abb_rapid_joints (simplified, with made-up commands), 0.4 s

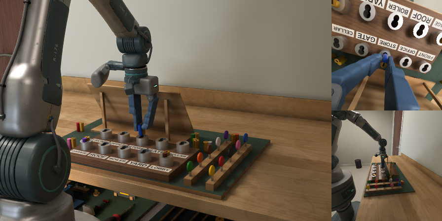R joints -28 20 111 0 49 8, 460 231 87, 0 0 -100, -34 94 0, 14. Torso joints 114. Camera -228 -723 498, 61 74 -30, 76 -65 -5
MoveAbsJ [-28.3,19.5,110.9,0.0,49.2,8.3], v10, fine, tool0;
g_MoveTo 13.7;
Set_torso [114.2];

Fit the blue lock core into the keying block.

MoveAbsJ [-27.8,20.1,111.3,1.1,48.2,6.3], v20, fine, tool0;
g_MoveTo 0.0;
